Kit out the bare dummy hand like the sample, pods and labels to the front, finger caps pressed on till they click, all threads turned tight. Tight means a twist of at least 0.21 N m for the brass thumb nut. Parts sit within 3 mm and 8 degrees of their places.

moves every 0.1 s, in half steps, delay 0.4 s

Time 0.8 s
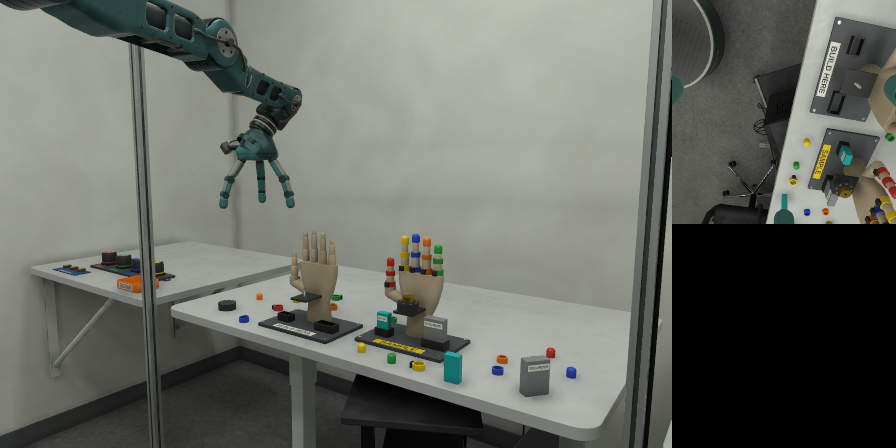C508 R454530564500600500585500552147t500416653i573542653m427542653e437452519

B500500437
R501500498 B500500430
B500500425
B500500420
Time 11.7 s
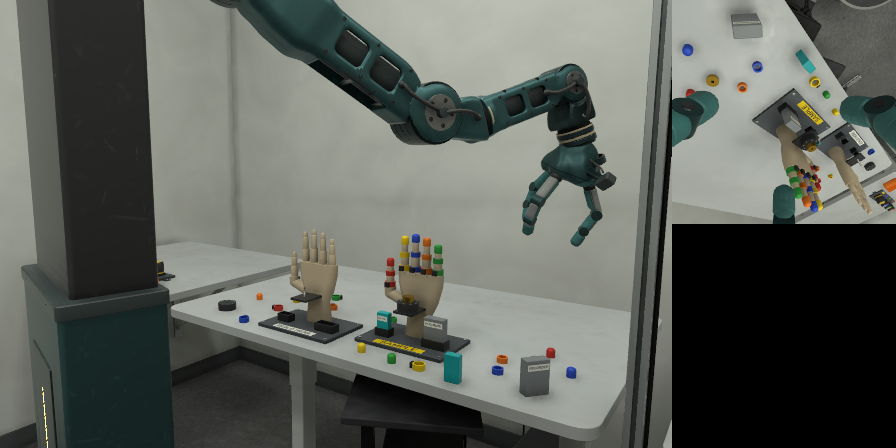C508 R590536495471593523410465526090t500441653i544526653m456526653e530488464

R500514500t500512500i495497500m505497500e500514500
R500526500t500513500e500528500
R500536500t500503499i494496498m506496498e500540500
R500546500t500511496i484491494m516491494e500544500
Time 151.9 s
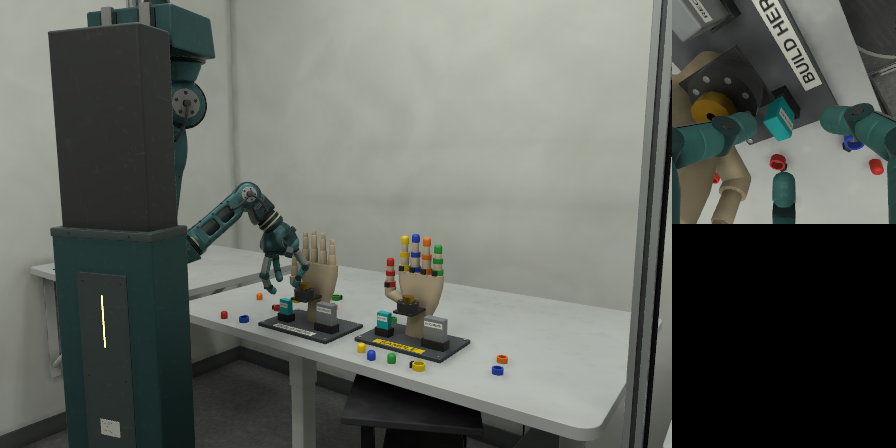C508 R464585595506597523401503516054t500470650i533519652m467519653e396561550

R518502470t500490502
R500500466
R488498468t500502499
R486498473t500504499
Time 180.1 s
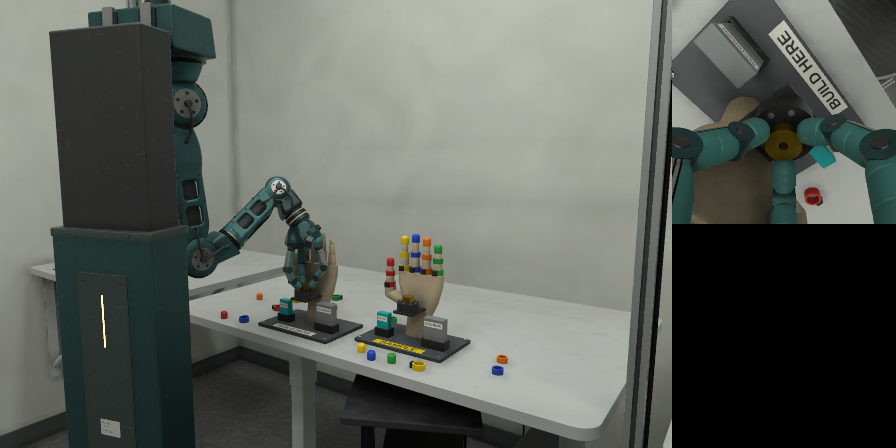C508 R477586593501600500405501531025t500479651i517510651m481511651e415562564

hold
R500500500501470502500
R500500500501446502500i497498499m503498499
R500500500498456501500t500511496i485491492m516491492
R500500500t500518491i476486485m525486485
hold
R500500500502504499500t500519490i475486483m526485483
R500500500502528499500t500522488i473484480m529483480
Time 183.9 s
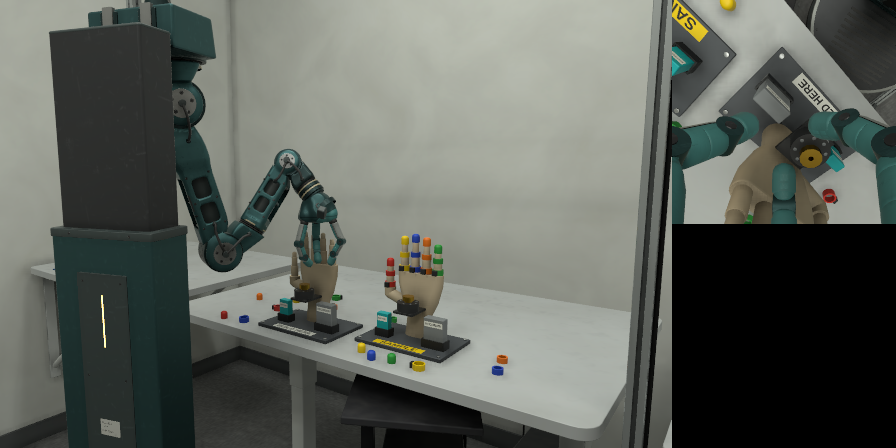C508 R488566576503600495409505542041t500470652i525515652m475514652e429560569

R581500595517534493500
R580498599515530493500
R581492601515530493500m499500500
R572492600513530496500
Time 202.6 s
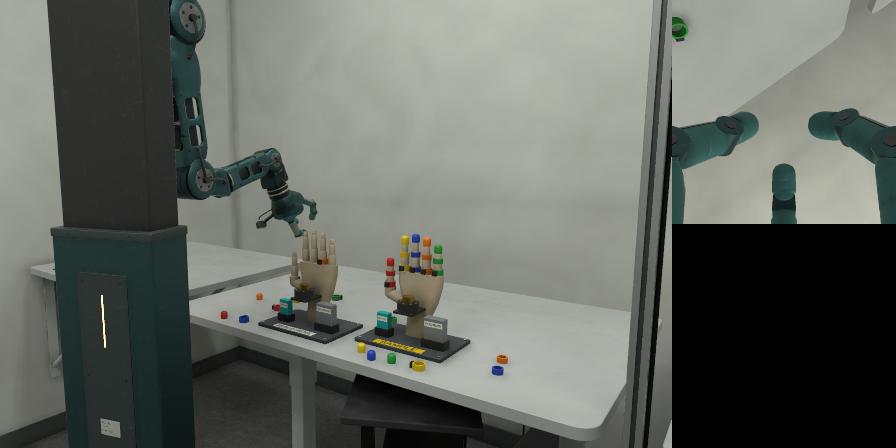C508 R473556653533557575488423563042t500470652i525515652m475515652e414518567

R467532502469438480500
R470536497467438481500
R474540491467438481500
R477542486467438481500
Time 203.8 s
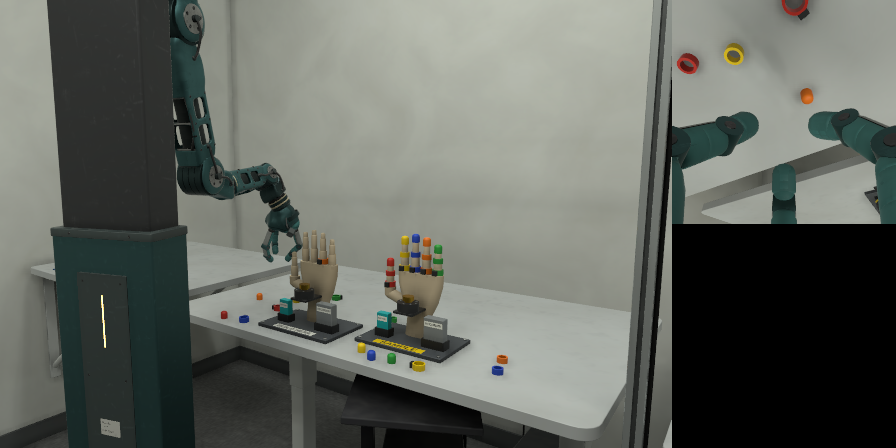C508 R455580649484596525402482509042t500470652i525514652m475515652e418516576

R514546469465440488500
R515544473466442489500
R514542477470452490500
R511536482479462492500
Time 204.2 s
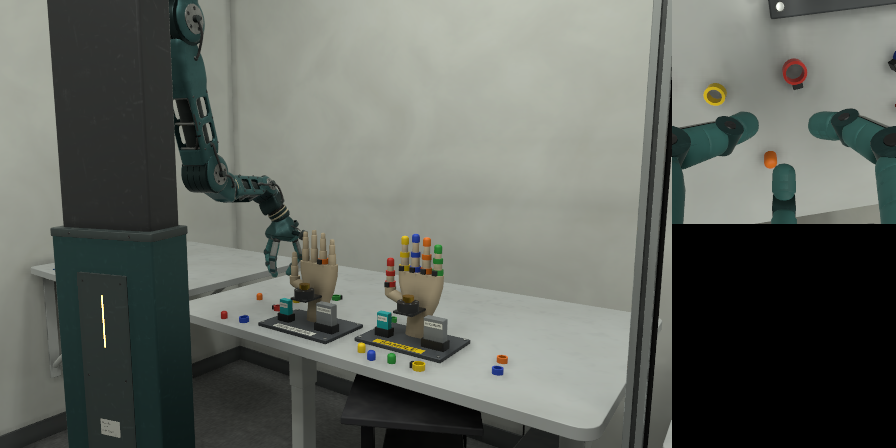C508 R456590642490599494405489469042t500470652i525514652m475515652e419515581

R507528488489476497500
R503520495496490499500
R499512498
hold
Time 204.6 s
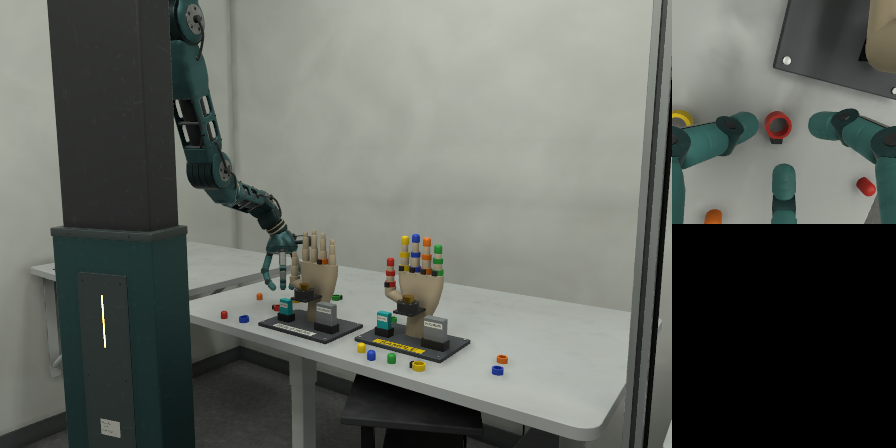C508 R459599636505595470422484439042t500470652i525514652m475515652e421514586

hold
hold
R496502499
R493506496
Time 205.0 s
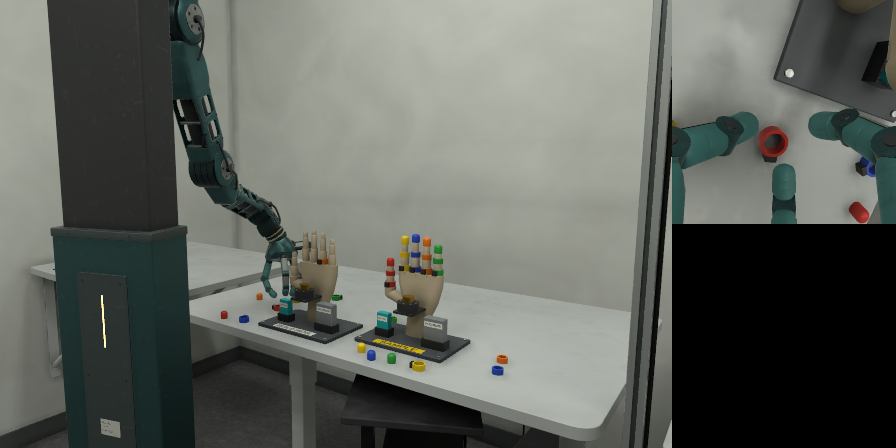C508 R460603635508594467427483434042t500470652i525514652m475515652e421513589

R487512491500502500500
R483518491
R486524494498502501500
R493526496
R498524501
R500522500
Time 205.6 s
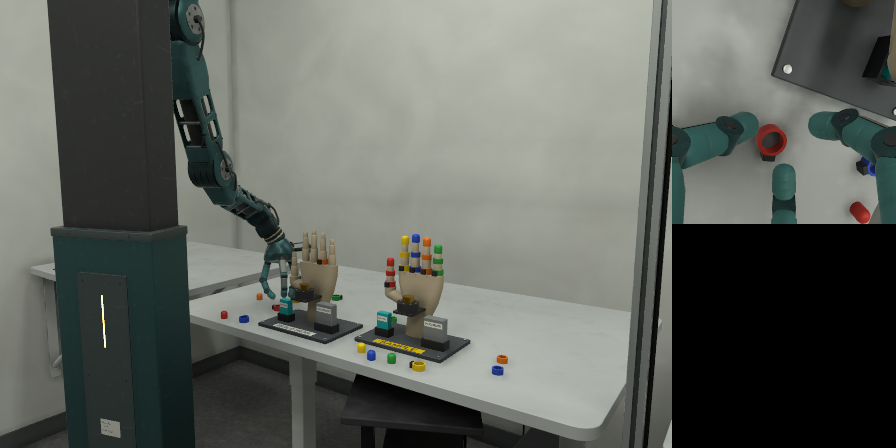C508 R459604634508594467426483435042t500470652i525514652m475515652e421513588

R500514500
R500508500
R500504500
hold
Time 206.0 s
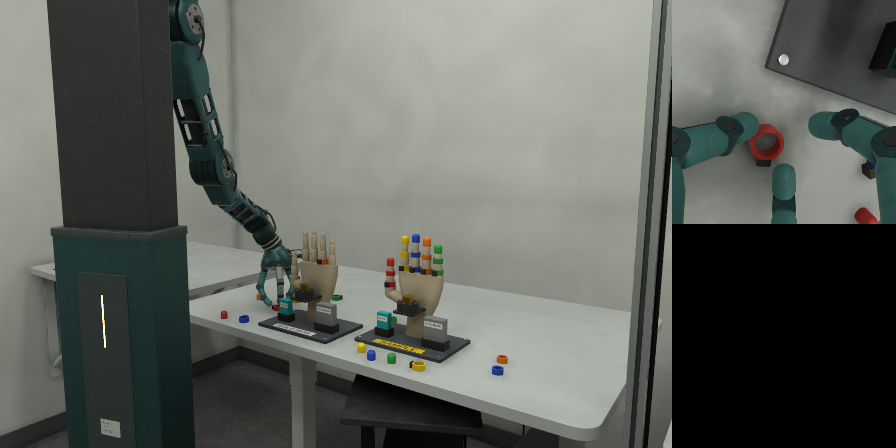C508 R456609633507594466426482435042t500470652i525514652m475515652e421512592

Rt500500501
Rt500501501i498499500m502499500
Rt500504500i496497500m504498500
Rt500505500
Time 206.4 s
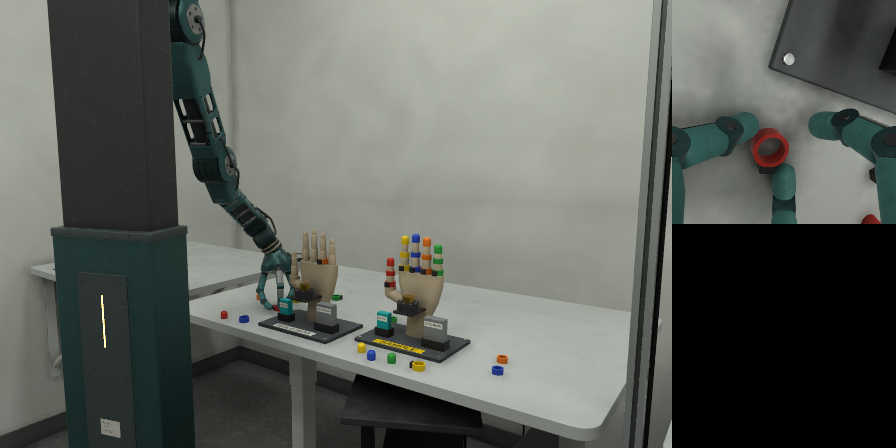C508 R456611633507594466426482435042t500471652i525514652m475515652e422510594

Rt500505500i496497500m504498500
Rt500504500i496498500m504498500
Rt500502499i496498498m504498498
Rt500502499i496498498m504497498
Rt500504498i496498498m505497498
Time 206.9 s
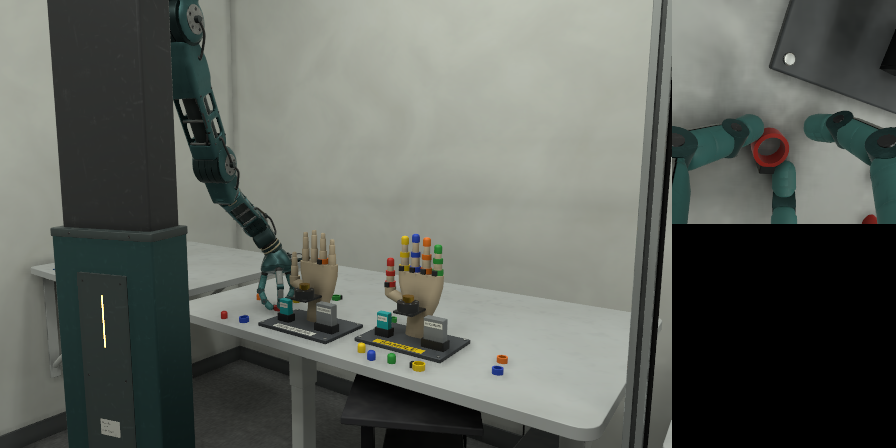C508 R456611633507594466426482435033t500475652i522512653m478513652e422510594

Rt500504499m504498499
Ri498499500
hold
hold
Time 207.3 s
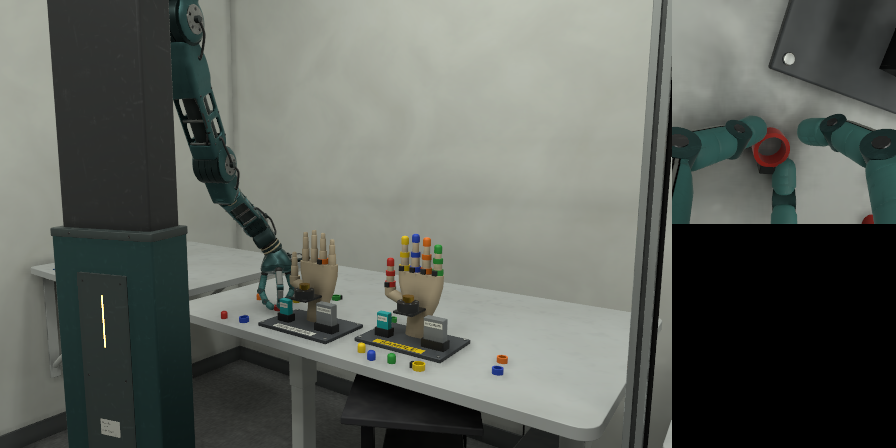C508 R456611633507594466426482435027t500477652i517510651m480511652e422510594

R500494500
R498488501
R496480501502506501500
R491474505505512503500
R481472514512530507500
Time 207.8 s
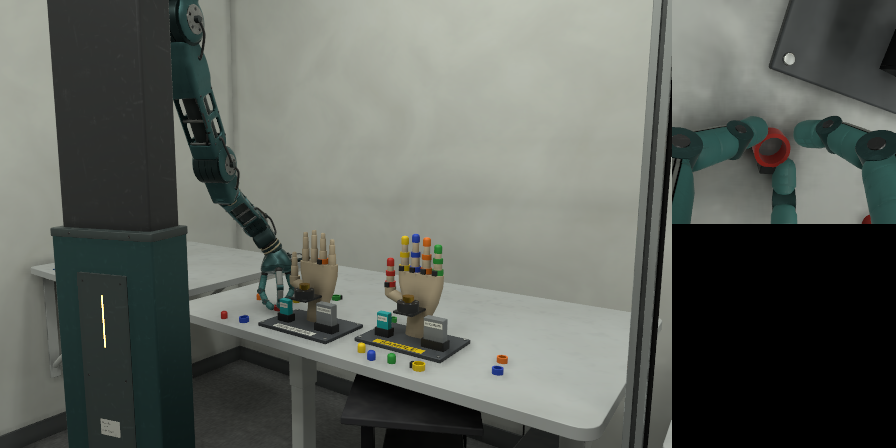C508 R456611633507594466426482435025t500478652i515509651m480512652e422510594

R468474524521546513500
R462476534524558516500
R461478537524562518500
R463476538524564518500
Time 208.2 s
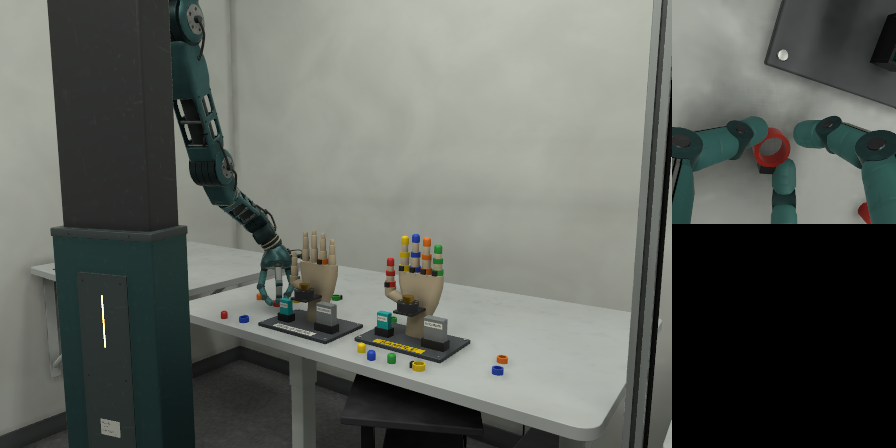C508 R456607634505595468423483438025t500478652i515508651m480512652e421512590

R465476538524564518500
R472476538522564516500
R476476537520566517500
R481476535520566517500
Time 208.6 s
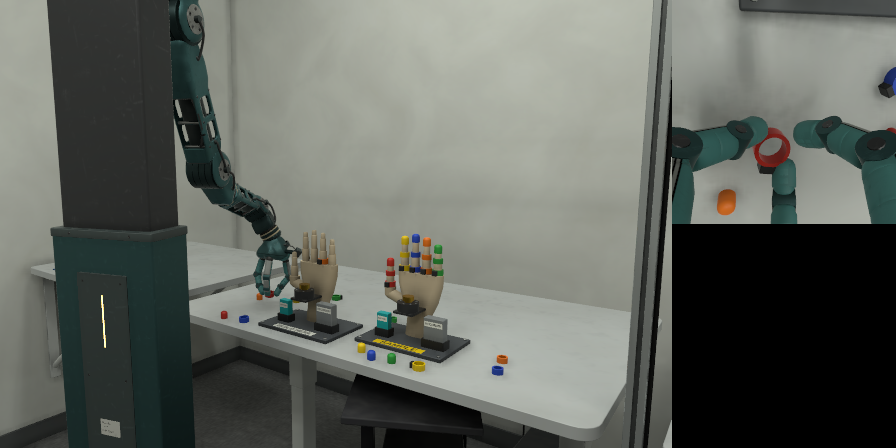C508 R448602640486598485407482468025t500478652i515508651m480512652e420513588

R488476531520566517500
R495478526517566516500
R501478523515568514500
R506478519513568515500
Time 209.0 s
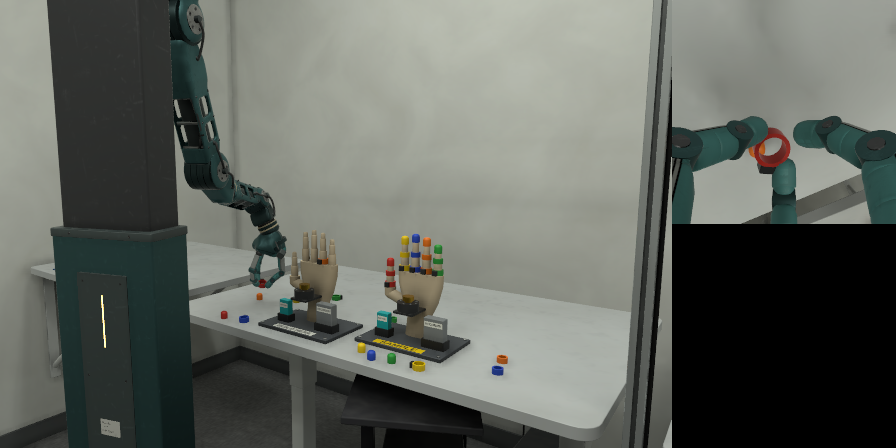C508 R441597649473596510404472509025t500478652i515508651m480512652e419514586

R510480514513568515500
R515482508510568514500
R520484504510570512500
R523482501510570512500m505497498
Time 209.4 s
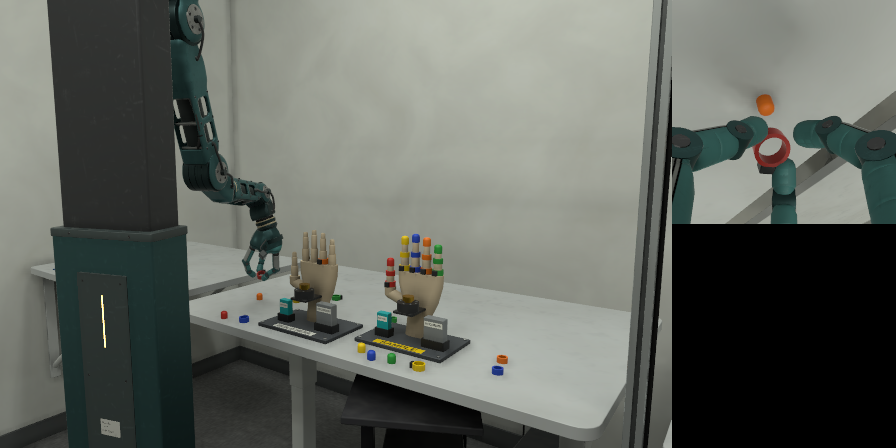C508 R440592655474590535422459546025t500478652i515508651m480512652e419515584

R525484494510568512500
R527482492510568512500t500504498i499499499m505496498
R530480489509570510500
R531480484507570510500m505496498
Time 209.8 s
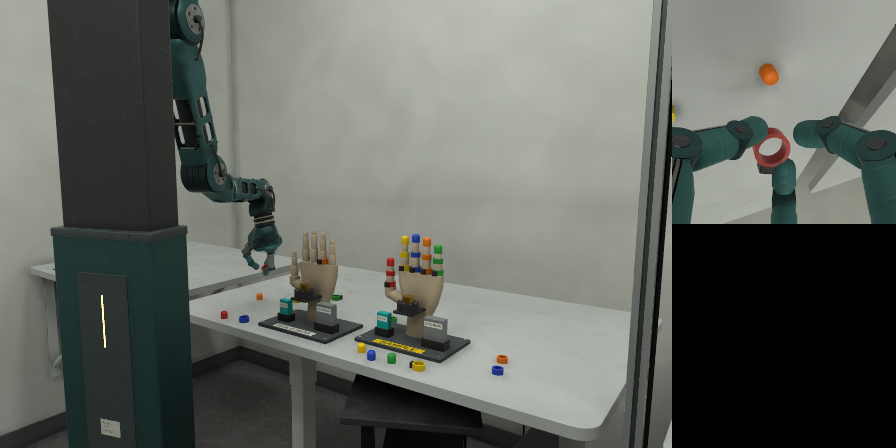C508 R443588658488584552456448573025t500478652i515508651m480512652e418515581

R530478483508570512500m505496498
R530476481510570512500t500504499m505496498
R530474476510570512500t500505499i499499500m506496498
R531474470510570512500m506496498
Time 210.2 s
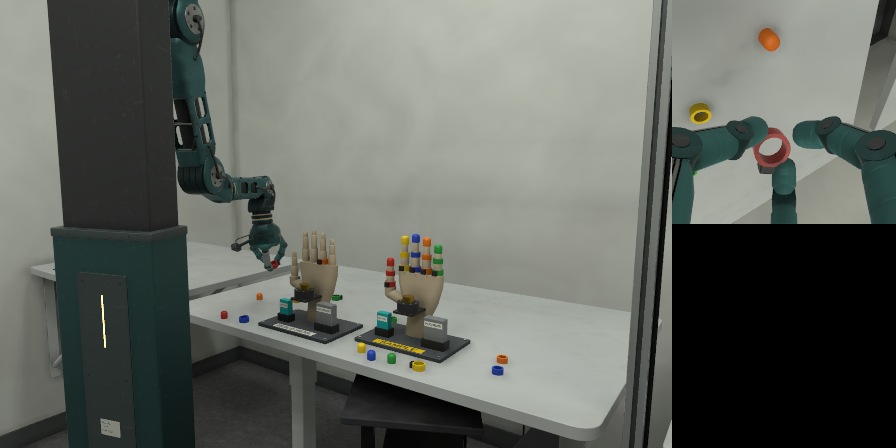C508 R449584656509580559500441581024t500478652i514508650m480511652e417516577

R530472468510568514500t500505498m506496498
R529474464510568514500m506495497
R531472464511568516500
R530472460511568516500
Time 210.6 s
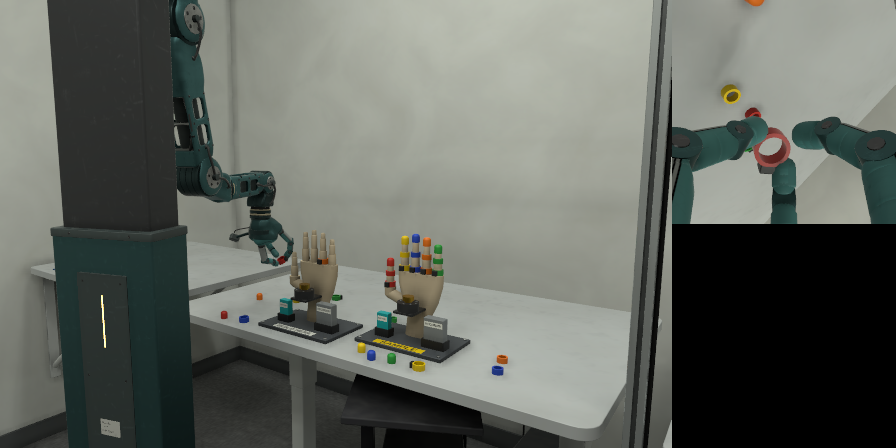C508 R456580652531579554543438566023t500478652i514508650m480511652e417517574

R527472456512568517500
R524474455512568519500
R524474453512568519500
R521474452513568521500
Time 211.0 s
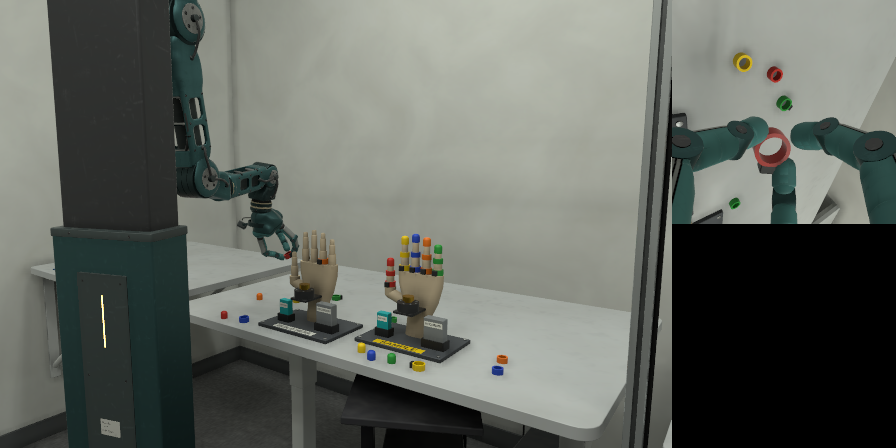C508 R462574645546579540573440533023t500478652i513507650m481511652e416518570

R517474453515566521500
R514476456515560521500
R510480457513556521500
R507482460513554521500m506495498
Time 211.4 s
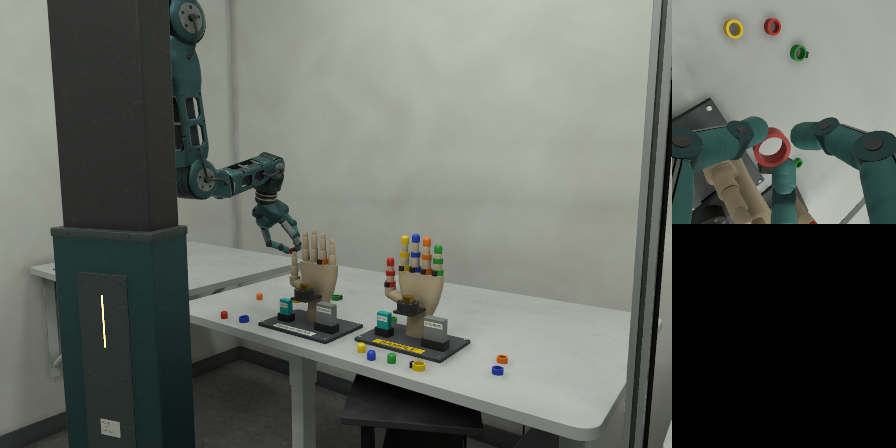C508 R468568635551583523586451489023t500478652i513507650m481511652e415518567

R506484465513552521500m506495498
R504490472512544517500m506495497
R501498477508534514500m506495497
R500510485505520509500m506495497
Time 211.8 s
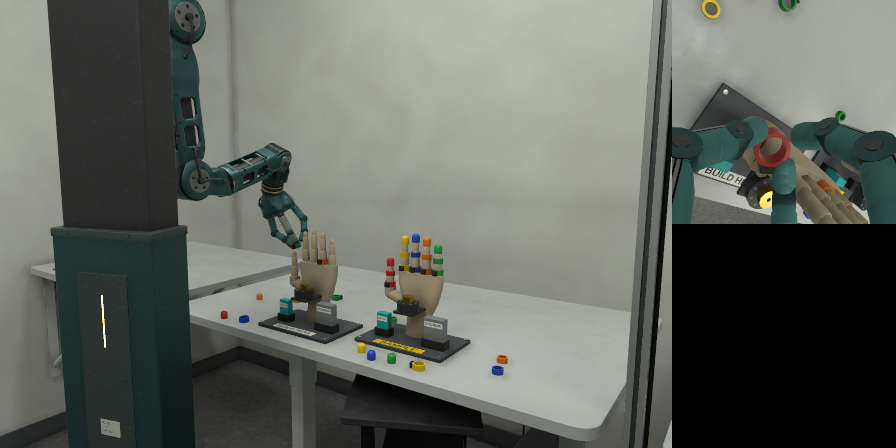C508 R471564625544589510579467448023t500478652i513507650m481511652e413518564

R500518494503508503500m505495497
R499516498m505495497
Rm505495497
Rm505495497
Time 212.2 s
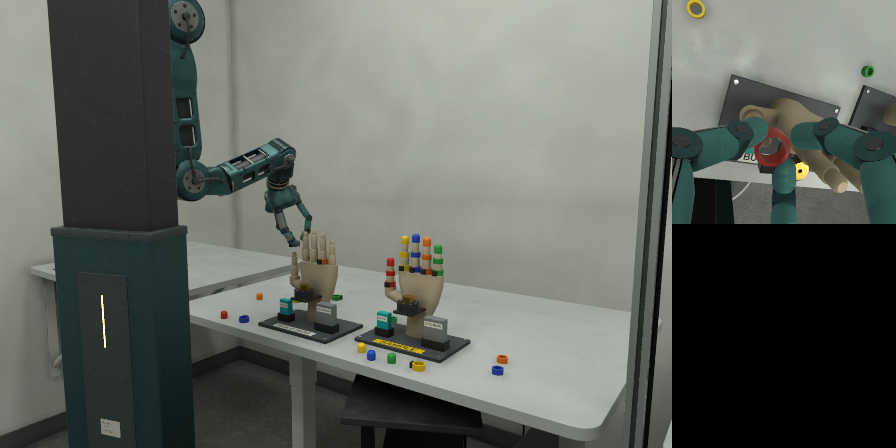C508 R471562619534594505561482423022t500478652i513507650m481511652e412518562

Rm505495498
R500500500500502500500m505495498
R500502500m505495498
R498504501m506495497
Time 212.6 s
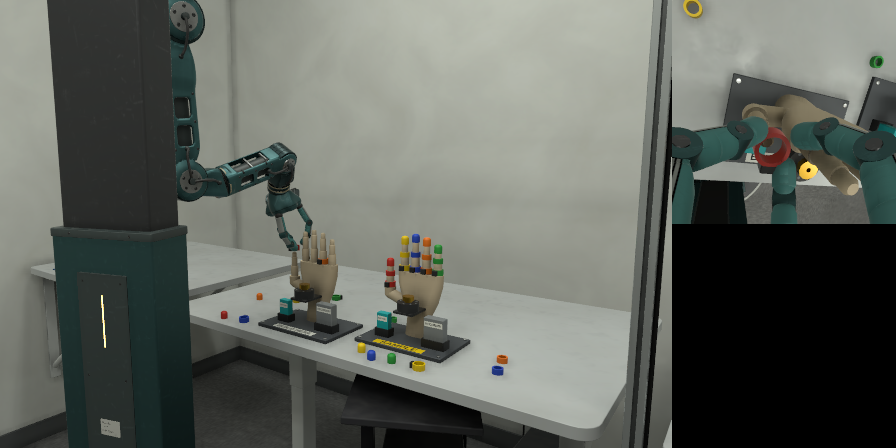C508 R471564618533594505558484420023t500478652i513507650m481511652e411518561

R498514501m506495497
R500524500m506495497
R500530500m505495497
R500530500m505495497
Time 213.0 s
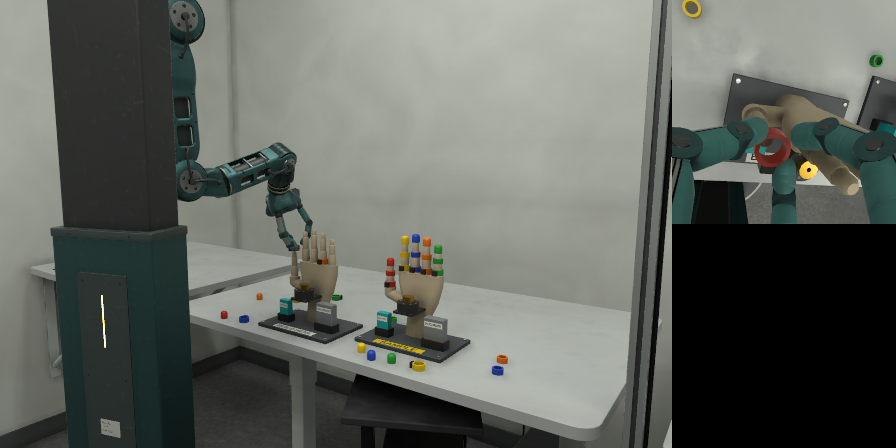C508 R471564618533594505558484420023t500478652i513507650m480511652e411518561

R500530500m505495497
R500528500m505495498
R500520500m505495498
Rm505495498
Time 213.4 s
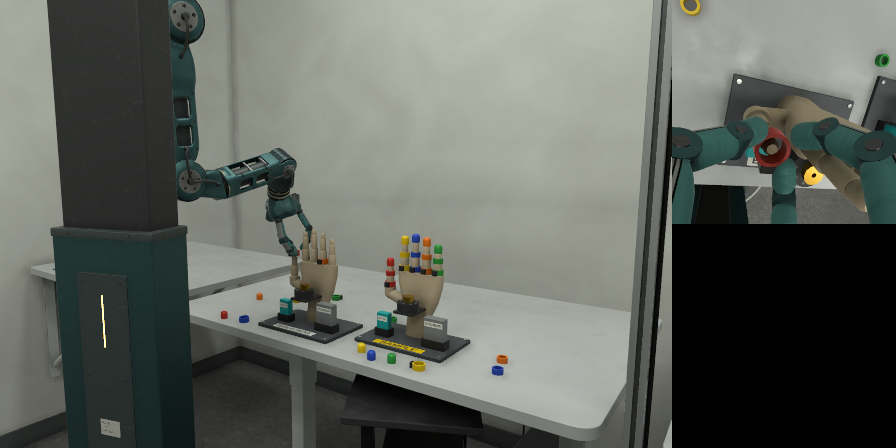C508 R471569618533594505558484420023t500478652i513507650m481511652e411518561

R500500500m506494497
Rm506494497
Rm505494497
Rm505494497
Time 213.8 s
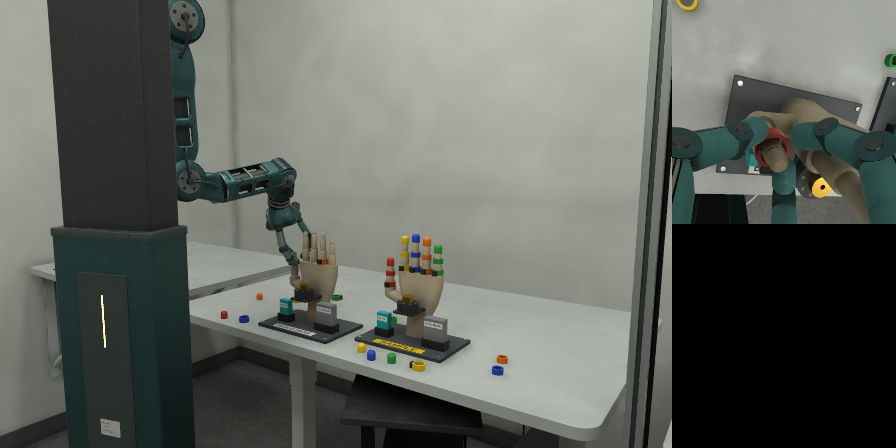C508 R471574618533594505558484420023t500478652i513507650m480511652e410518561

R500502500m505494498
R499508498m505495498
R499512498m505494498
R500512500m505494497
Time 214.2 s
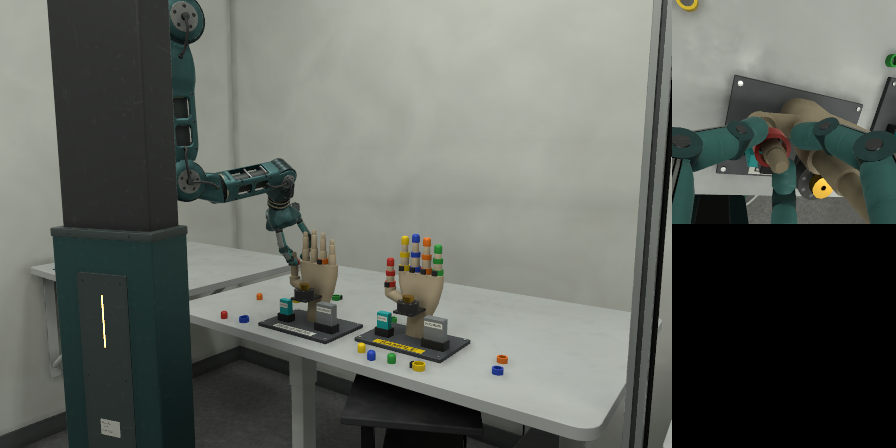C508 R471574618533594505558484420023t500478652i513507650m481511652e410518561

R500512500m505494497
R500512500m505494497
R500512500m505494497
R500512500m505494498
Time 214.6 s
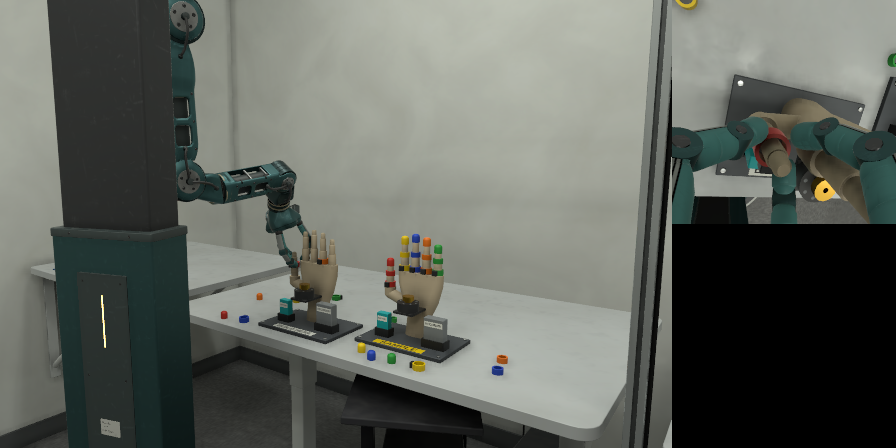C508 R471576618533594505558484420023t500478652i513507650m480511652e410518560

R500512500m505494498
R500512500m505494498
R500512500m505494497
R500510500m505494497
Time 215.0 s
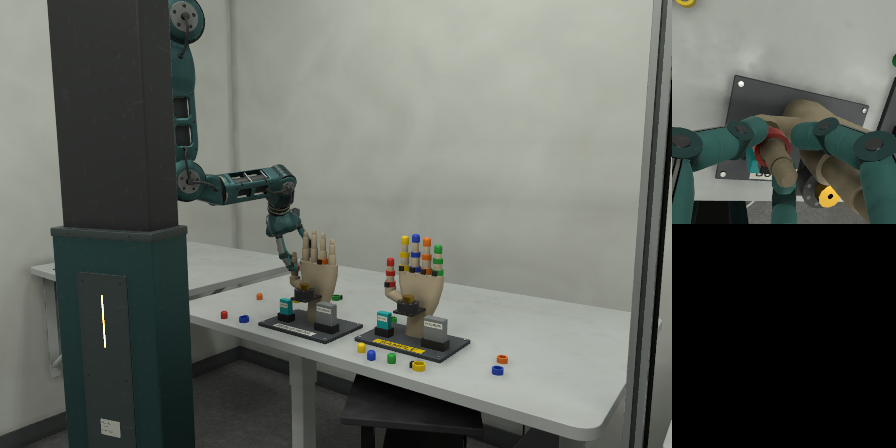C508 R471578618533594505558484420023t500478652i513507650m481511652e410518560

R500508500m505494497
Rm505494497
Rm505494497
Rm505494497
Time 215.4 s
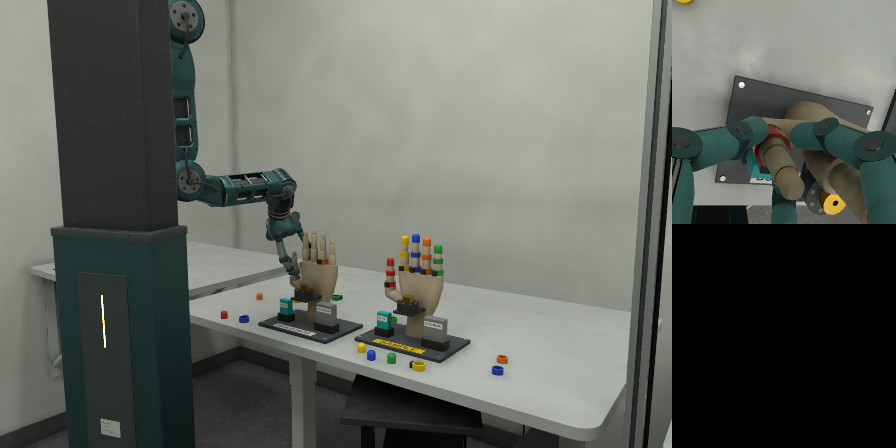C508 R471581618533594505558484420023t500478652i513507650m481511652e410518561

Rm505494498
Rt500502499m502497499
Rt500499500m499500500
Ri501501500
Rt500499500i502501500m499501500
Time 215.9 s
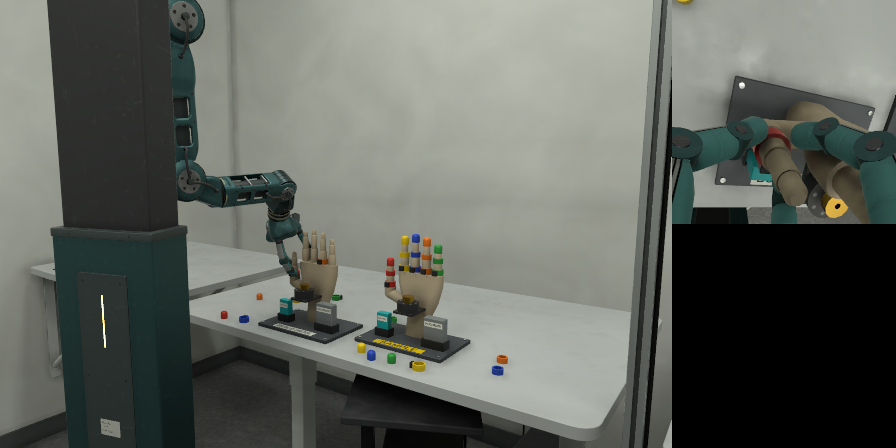C508 R471582618533594505558484420022t500478652i513507650m481511652e410518561

Rt500498500i503502500m498501500
Rt500497500i503502500m498501500
hold
Ri505503502
Ri506503502
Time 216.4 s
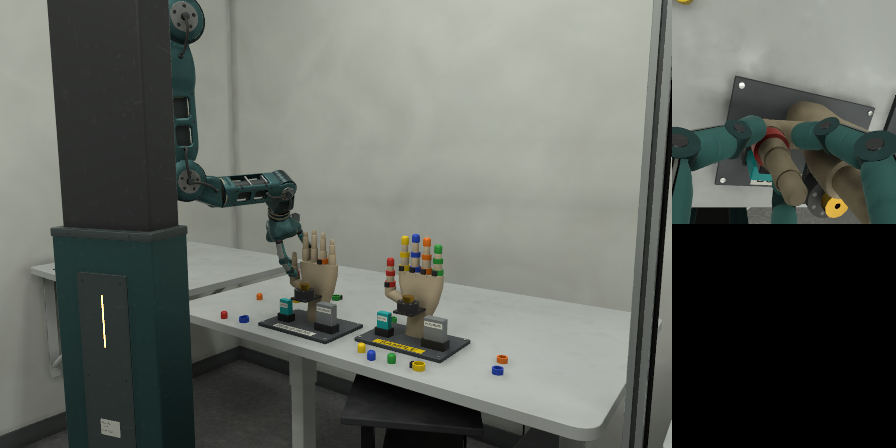C508 R471582618533594505558484420025t500476652i513508650m479512652e410518561

Ri506503502
hold
hold
R500486500
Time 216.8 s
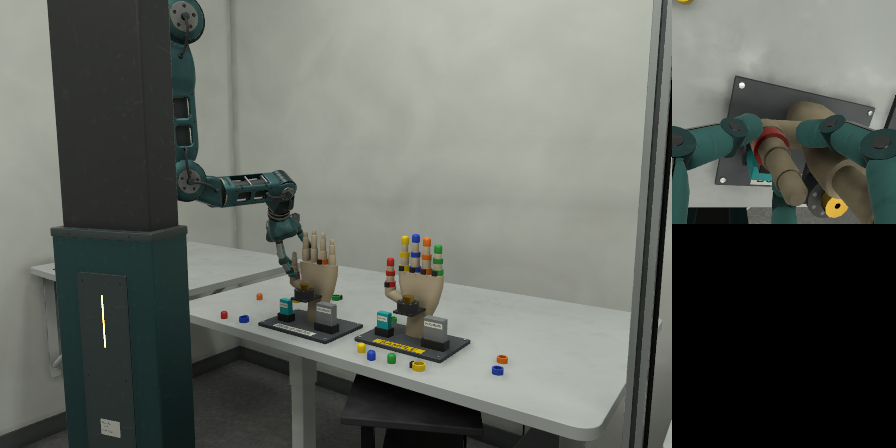C508 R471582618533594505558484420031t500473652i517510650m477513652e410518561

R500470500i501501500
R498450501m499500500
R500436500t500497500i503502500m497502500
R500436500
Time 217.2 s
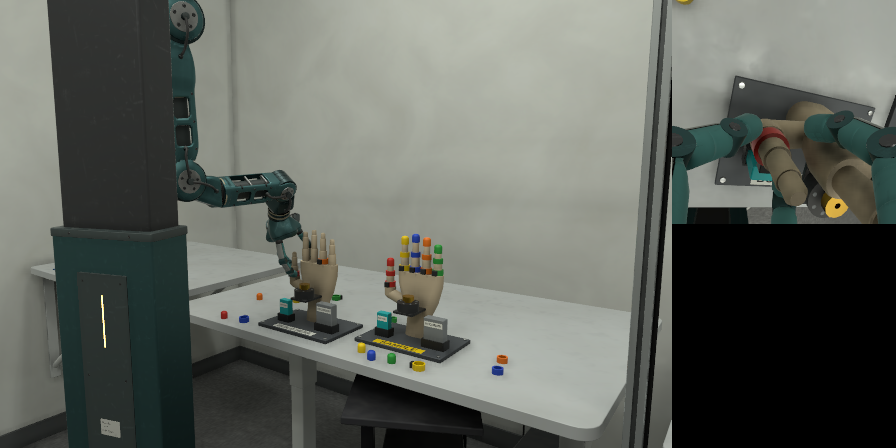C508 R471582618533594505558484420036t500473652i522513652m477513652e410518561

R501446502498498501500m498501500
R495470504496488499500
R488490508492478500500
R478512511488464502500
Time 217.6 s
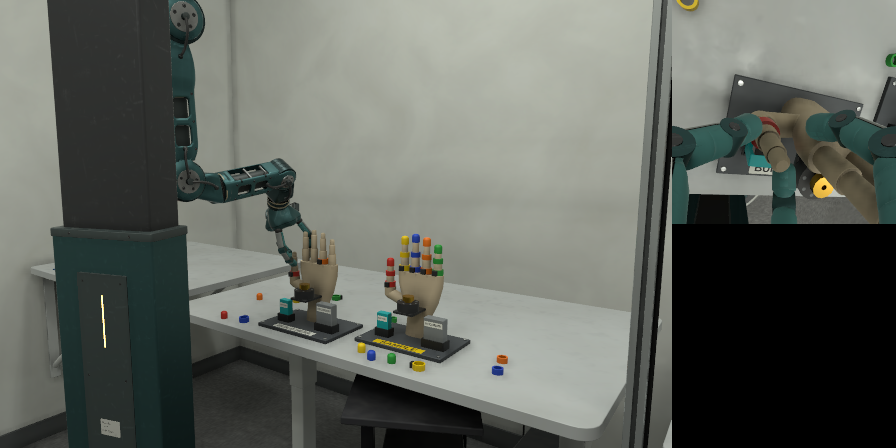C508 R471572618533594505558484420038t500473652i524514652m476514652e410518560

R472526512485454500500
R464538511484446501500
R459542508484442503500
R451544502485438507500
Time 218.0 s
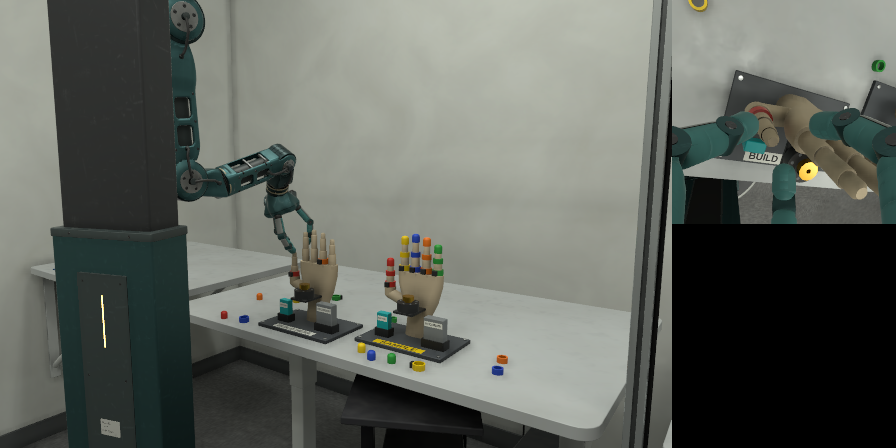C508 R470565618533594505564482425042t500470652i526515652m474515653e411518562

R444548494484436509500
R440554480483434512500
R441558470483434512500
R439560464483434513500
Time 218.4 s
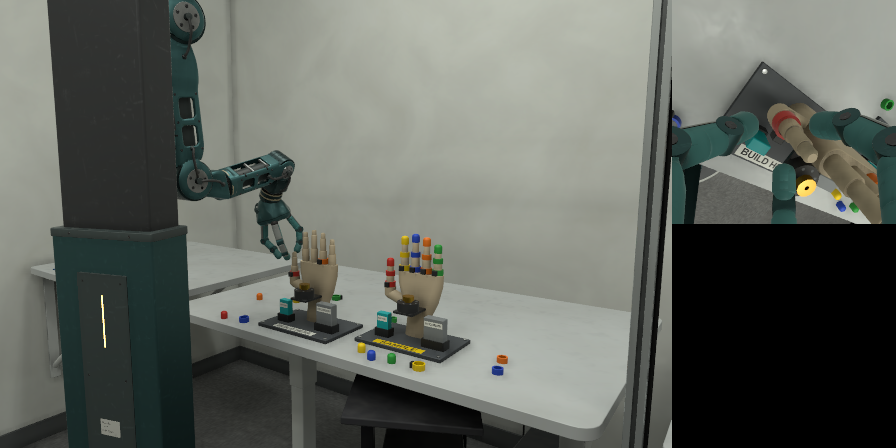C508 R463572621531595506586475455042t500470652i526515652m474515653e413518563

R439560464484434517500
R442558467485436519500
R446554472487442519500
R453550476490452516500
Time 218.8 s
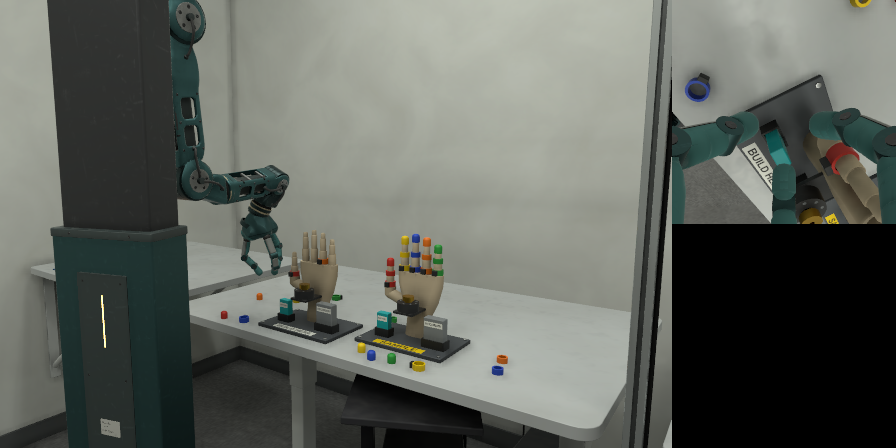C508 R451583617521598507598479502042t500470652i526515652m474515653e413518564

R465546481493464512500
R480536489496480507500
R493524496
R500512500
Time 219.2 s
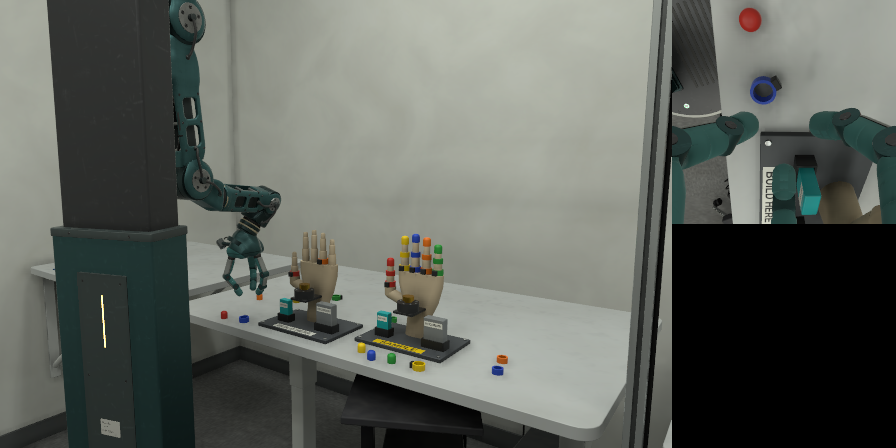C508 R438595610507600503588493547042t500470652i526515652m474515653e413518565

hold
hold
hold
R499510498501498502500
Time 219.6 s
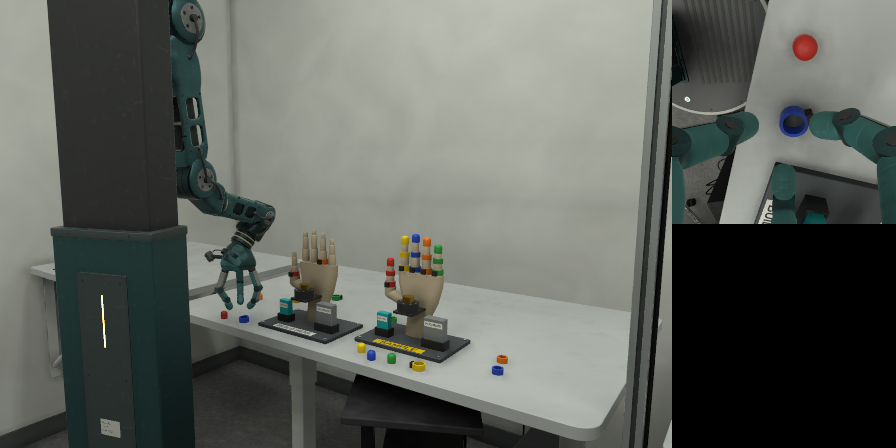C508 R433603607501600500579500561042t500470652i526515652m474515653e414518568

R499522498
R499534498500498500500
R498538501500498500500
R498530501
R500520500
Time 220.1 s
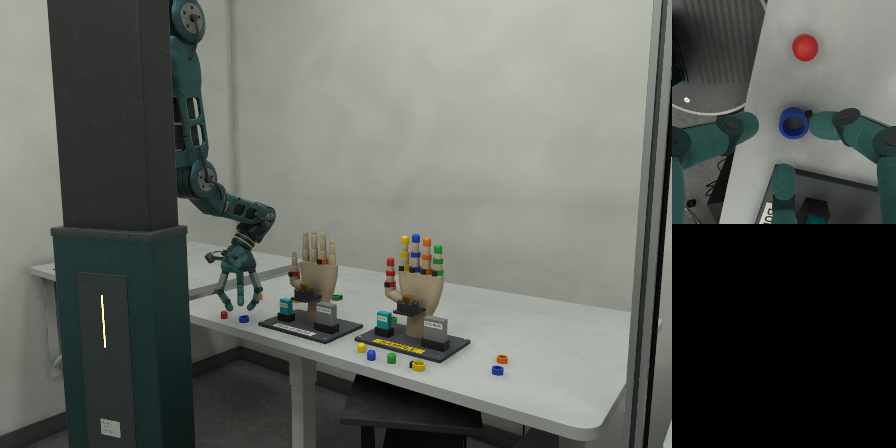C508 R433604607500600500579500561042t500470652i526515652m474515653e415518568

hold
hold
hold
Rt500505500i496498500m504497500
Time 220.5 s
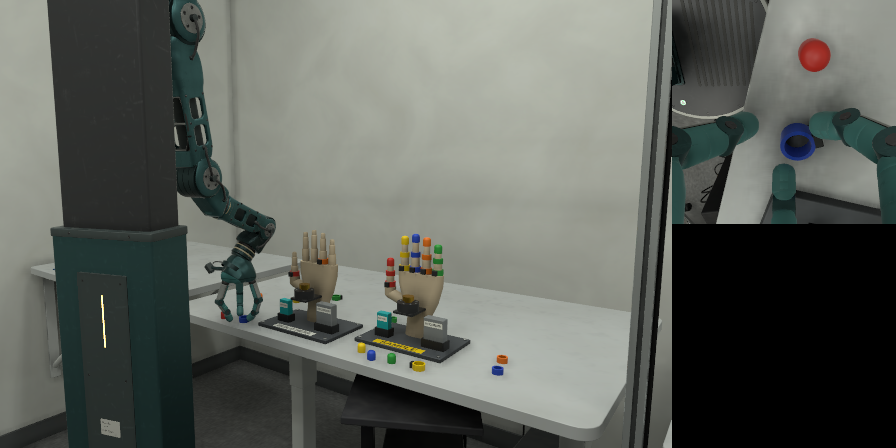C508 R433611607500600500578500562042t500470652i526515652m474515653e417517571

hold
Rt500505500i496498500m504497500
Rt500505500i496498500m505497500
Ri496498500
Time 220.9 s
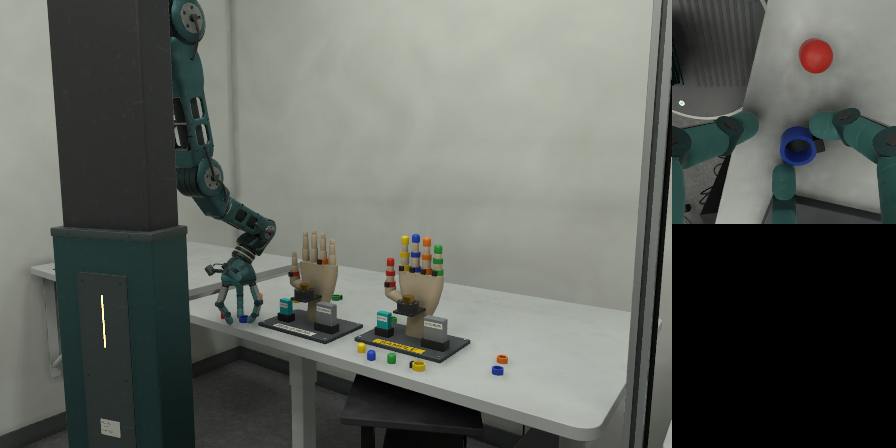C508 R433612607500600500578500562042t500471652i526515652m475515653e417517572

Rt500501499i498499499m503498498
Rt500503498i494496497m506496496
Rt500504498i493496497m507496496
Rt500503499
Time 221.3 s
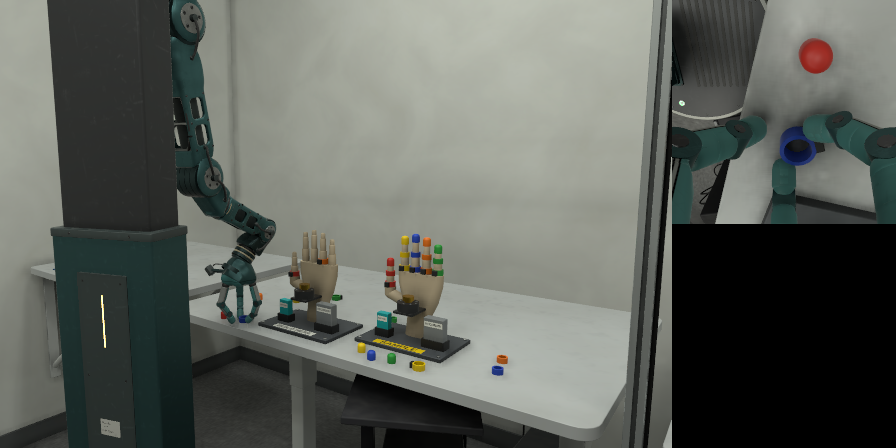C508 R433612607500600500578500562030t500478652i521512652m480512653e417517572

hold
hold
R500492500
R501482502500498500500
